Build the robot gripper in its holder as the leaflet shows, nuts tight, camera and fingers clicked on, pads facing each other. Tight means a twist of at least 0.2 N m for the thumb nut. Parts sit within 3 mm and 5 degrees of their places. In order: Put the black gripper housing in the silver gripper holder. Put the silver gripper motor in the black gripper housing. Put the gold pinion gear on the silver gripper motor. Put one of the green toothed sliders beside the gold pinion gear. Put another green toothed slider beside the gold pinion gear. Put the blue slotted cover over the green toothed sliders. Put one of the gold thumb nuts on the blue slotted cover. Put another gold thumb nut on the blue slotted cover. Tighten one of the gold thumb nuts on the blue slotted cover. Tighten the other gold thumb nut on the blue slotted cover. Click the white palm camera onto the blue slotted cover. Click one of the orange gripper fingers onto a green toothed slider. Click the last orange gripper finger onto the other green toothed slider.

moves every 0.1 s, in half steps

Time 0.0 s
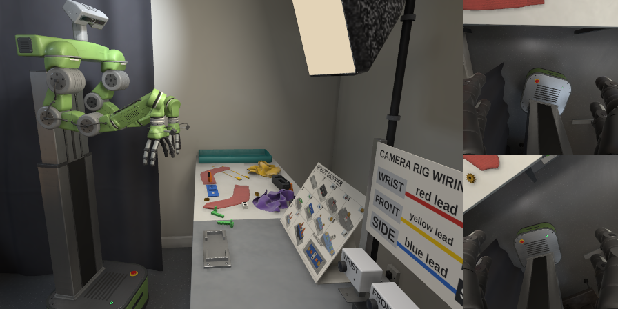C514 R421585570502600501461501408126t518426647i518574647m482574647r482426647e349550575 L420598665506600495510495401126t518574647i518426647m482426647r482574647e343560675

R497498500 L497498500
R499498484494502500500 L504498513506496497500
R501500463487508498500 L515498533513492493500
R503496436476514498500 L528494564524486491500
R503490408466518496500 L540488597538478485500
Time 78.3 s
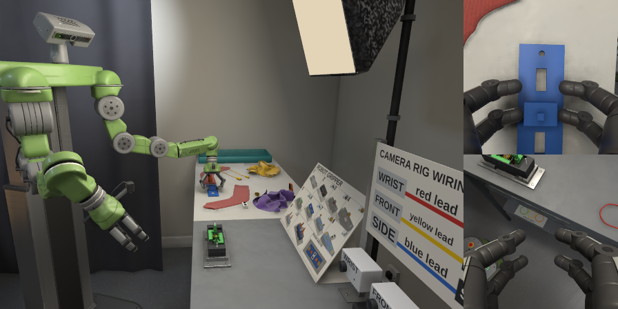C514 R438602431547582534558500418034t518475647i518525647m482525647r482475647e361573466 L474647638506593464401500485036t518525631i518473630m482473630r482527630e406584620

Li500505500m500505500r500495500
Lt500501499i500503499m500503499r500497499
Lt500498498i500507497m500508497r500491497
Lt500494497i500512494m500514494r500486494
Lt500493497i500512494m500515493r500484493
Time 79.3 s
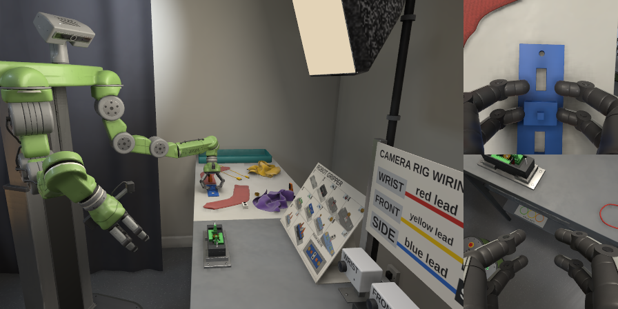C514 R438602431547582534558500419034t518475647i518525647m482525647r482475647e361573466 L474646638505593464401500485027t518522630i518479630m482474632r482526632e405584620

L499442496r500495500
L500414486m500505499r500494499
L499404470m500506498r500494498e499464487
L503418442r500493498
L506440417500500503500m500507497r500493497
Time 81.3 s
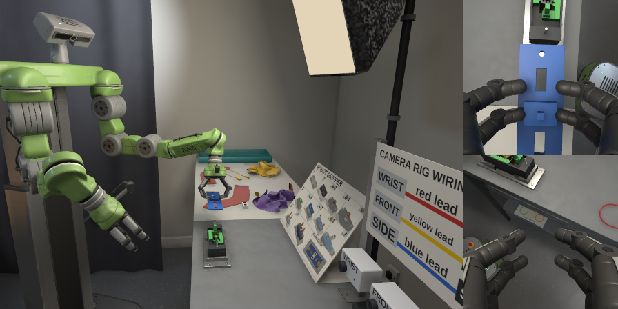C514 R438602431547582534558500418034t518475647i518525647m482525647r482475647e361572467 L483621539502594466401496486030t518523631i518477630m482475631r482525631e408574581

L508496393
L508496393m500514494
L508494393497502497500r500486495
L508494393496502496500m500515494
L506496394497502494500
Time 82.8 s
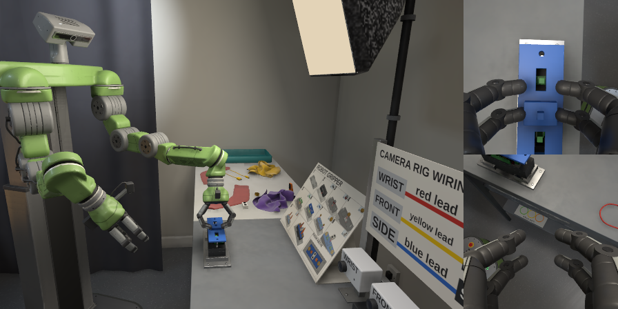C514 R438602431547582534558500419034t518475647i518525647m482525647r482475647e361572467 L488628493504593464401500488030t518523631i518477630m482475631r482525631e419567556

L497510506500502500500m500518492
L497512506
L498508504r500481492
L497510503r500481491
L497510503
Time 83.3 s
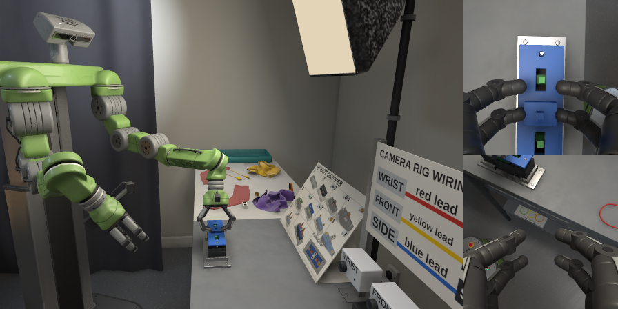C514 R438602431547582534558500419034t518475647i518525647m482525647r482475647e361572467 L488631493504593464401500489030t518523631i518477630m482475631r482525631e419568556

Lm500519492
Lr500481491
Lm500519491
Lm500520491r500480490
hold
hold
Lr500479490
L498498504
Lm500521490
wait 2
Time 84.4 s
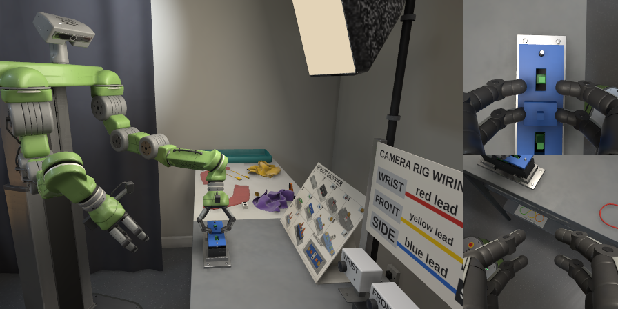C514 R438602431547582534558500419034t518475647i518525647m482525647r482475647e361572467 L488632493504593464401500489030t518523631i518477630m482475631r482525631e419568557

L497500503499500499500
L497504503499498499500r500478489
L497506503499498499500m500522489
L497506503
L497506503
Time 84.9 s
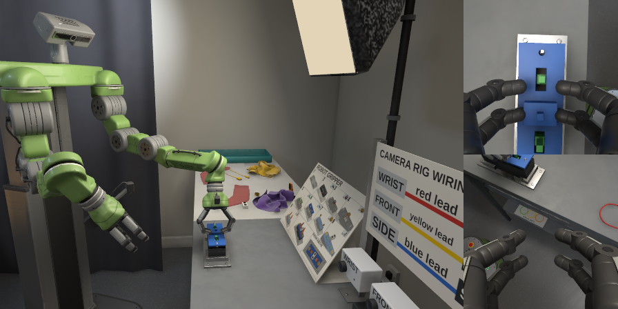C514 R438602431547582534558500419034t518475647i518525647m482525647r482475647e361572467 L488633493505593463401501488030t518523631i518477630m482475631r482525630e418570557

L497508503
Lm500523489r500477489
hold
hold
L497496503
L497488503
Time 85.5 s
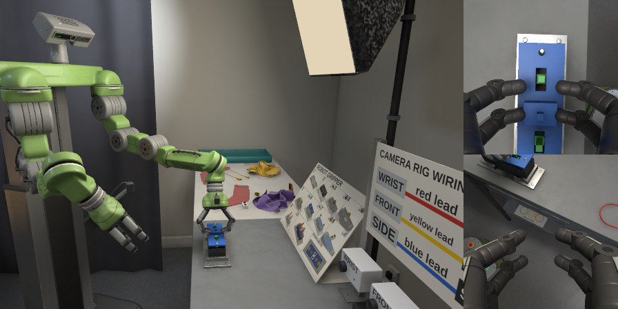C514 R438602431547582534558500418034t518475647i518525647m482525647r482475647e361572467 L487633493505593463401500488030t518523631i518477630m482475631r482525630e418570557

L499486501m500524489
Lr500476489
Lm500524488
hold
Lr500476488
L498498504m500525488
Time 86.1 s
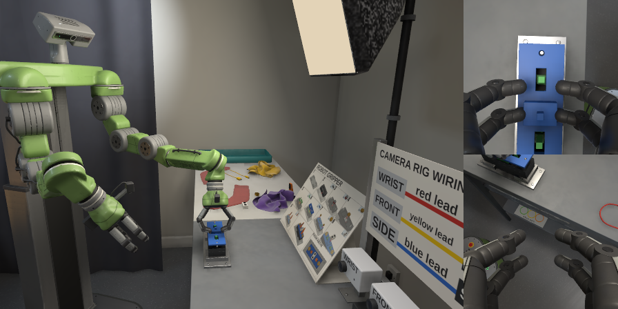C514 R438602431547582534558500418034t518475647i518525647m482525647r482475647e361572467 L487632493505593463401501488030t518523631i518477630m482475631r482525631e418569557

L498502504503502500500
L497504503506502500500r500475488
L496506501m500525487
L497508503
L499508501r500475487
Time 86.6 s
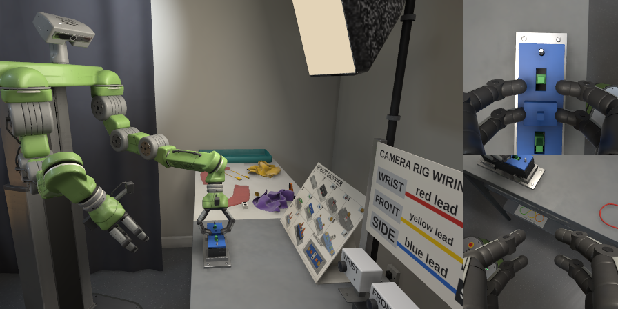C514 R438602431547582534558500418034t518475647i518525647m482525647r482475647e361572467 L487634493504594465401501489030t518523631i518477630m482475631r482525631e419569556

L499506501m500526487
L497504503
Lr500474487
Lm500526486
hold
Lt500503500i500497500m500523487r500477488
Lt500509500i500491500m500518489r500483490
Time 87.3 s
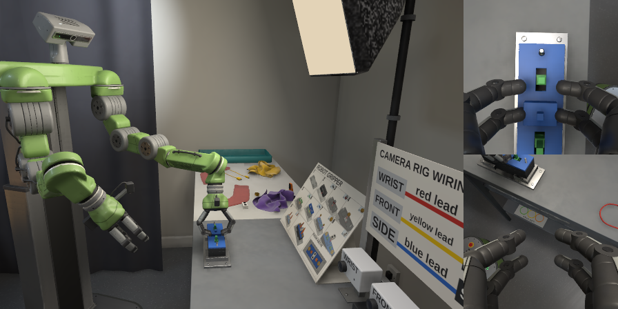C514 R438602431547582534558500418034t518475647i518525647m482525647r482475647e361572467 L487634493505594465401501489031t518523631i518477630m482475631r482525630e419569556

Lm500516489r500484490
Lm500515490r500486491
L498498504500502500500m500514492r500487492
Lm500513493r500488494
L498496504500500500500m500511494r500489495
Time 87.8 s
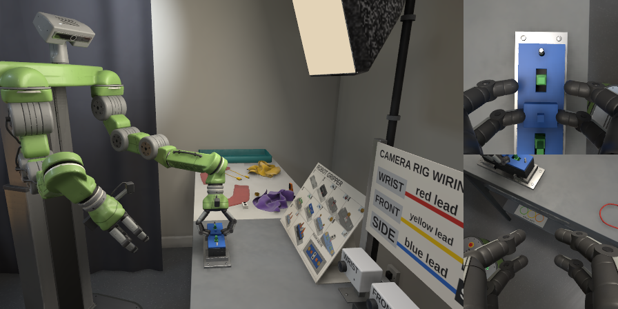C514 R438602431547582534558500418034t518475647i518525647m482525647r482475647e361572467 L487635493504594466401500490048t518532631i518468630m482475628r482526628e419569556

L497498503m500510495r500490495
Lm500509496r500491496
Lm500507497r500492497
Lm500506498r500493498
Lm500505498r500495498
Lm500504499r500496499
Lm500503500r500497499
Lm500502500r500498500
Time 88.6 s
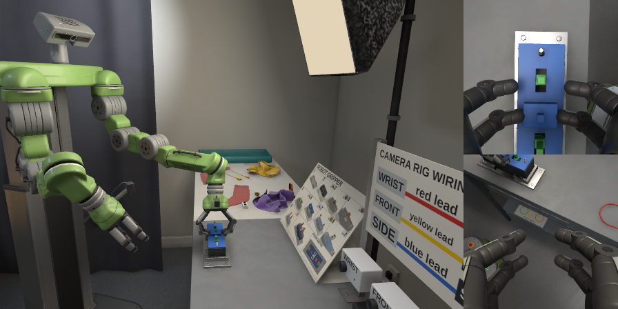C514 R438602431547582534558500419034t518475647i518525647m482525647r482475647e361572467 L487635493504594466401500489048t518532631i518468630m482474628r482526628e419569556

Lm500501500r500499500
Lm500500501r500500501
Lm500499501r500501501
Lm500498501r500502501
Lm500497501r500503501
Lm500497501r500503501
Lm500496501r500504501
hold
Lm500496501r500504501
hold
Lr500503502
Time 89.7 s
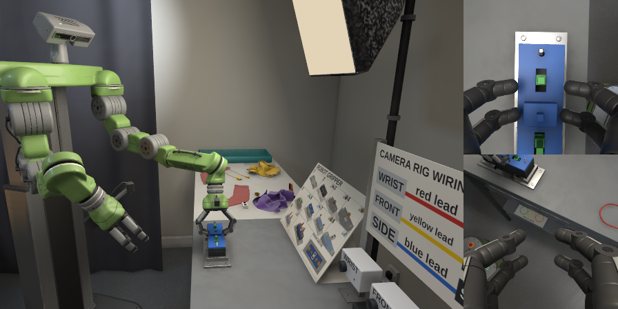C514 R438602431547582534558500418034t518475647i518525647m482525647r482475647e361572467 L487634493504594466401500489048t518532631i518468630m482468630r482531630e419569556

Lm500497502r500503502
Lr500503502
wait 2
Rt500497501i500502501m500502501r500497501 Lm500500499
Rt500486503i500514503m500514503r500486503 Lm500501499
Rt500472504i500532503m500531503r500469503 Lm500502499
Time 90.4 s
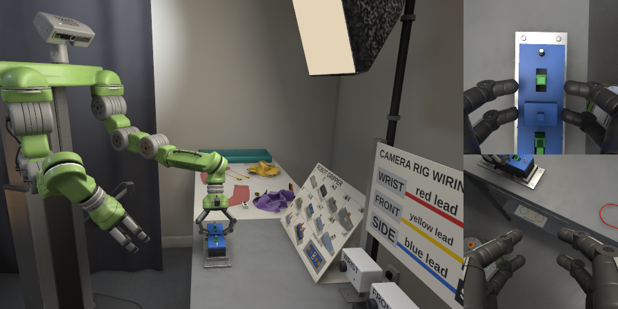C514 R438602431547582534558500419050t518467649i518532649m482532649r482467649e361572467 L487634493504594466401500489048t518532631i518468630m482467631r482532631e419568556

Rt500461501i500542500m500542500r500458500 Lr500503501
Rt500465497i500535497m500535497r500465497
Ri500521496m500522496r500479496
Rt500490497r500491497
Rm500503499
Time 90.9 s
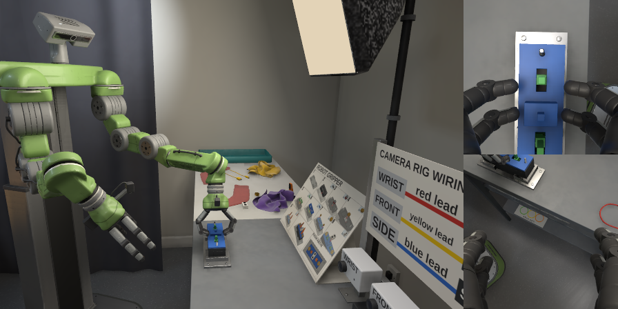C514 R438602431547582534558500419126t518426647i518573647m482574647r482427647e361572467 L488634493504594466401500489048t518532631i518468630m482468631r482532630e419568556

hold
hold
R497496497500508506500t500509500i500495500m500495500r500506500 L497472503e499498501
R495494489503518511500t500513500i500489500m500489500r500511500 L497444508r500501501e498492504
R492490480505528517500t500512500i500489500m500489500r500512500 L498428530497496500500t500498500i500504499m500504499r500494498
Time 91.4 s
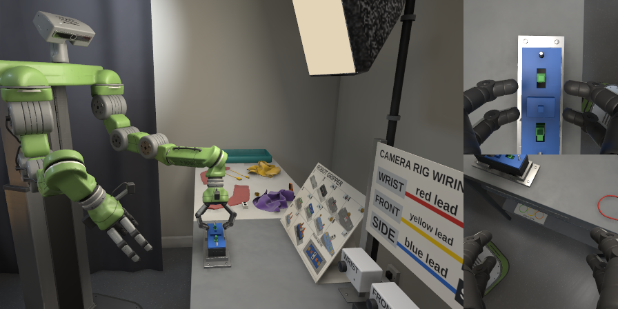C514 R438602429545584531550505414114t518436647i518566647m482566647r482435647e361571466 L487627494504594466401500489048t518532631i518468630m482468631r482534631e419568556

R491488473505536523500t500509499i500490499m500490499r500511499 L496432559494494503500t500496499i500507498m500507498r500490497
R489484469507544527500t500506500i500490500m500490500r500511500e520484481 L495450588493492504500t500499500i500501500m500501500r500498500
R489482466508550531500t500505500i500490500m500489500r500512500 L495470605493490504500t500501500i500498501m500498501r500502501
R490484460508554534500t500505500i500489500m500488500r500513500 L495480610491488505500
R488486459508556534500t500506500i500489499m500489499r500512497 L496482612491488505500
